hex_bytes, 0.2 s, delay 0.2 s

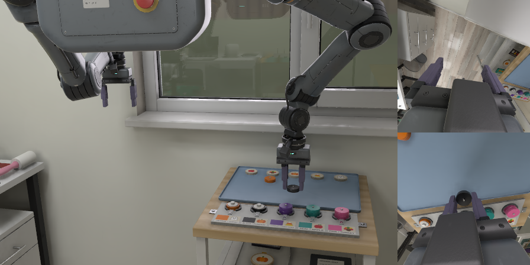R 264 529 1284, 1 100 1, 96 0 -28, 37. L -293 322 1591, 0 100 0, 99 0 -12, 94. Base. Camera 586, -1 27 96, 100 4 0

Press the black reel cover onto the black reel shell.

66C67D7EE800800800B38800800800800800800000800800800
